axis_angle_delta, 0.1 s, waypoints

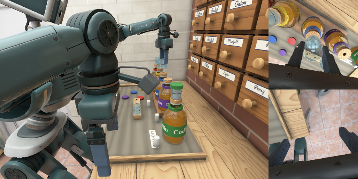R 310 -318 234, 0 0 -100, 0 -100 0, 110. L 531 263 278, 1 1 -100, 27 -96 0, 37. Base. Camera 371 -546 443, -2 93 -38, 100 0 -5

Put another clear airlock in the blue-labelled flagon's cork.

right position: -0.1 -0.1 0.0
left position: 0.0 0.1 -1.9; gripper: 3.5
base: 0.0 0.0 0.0
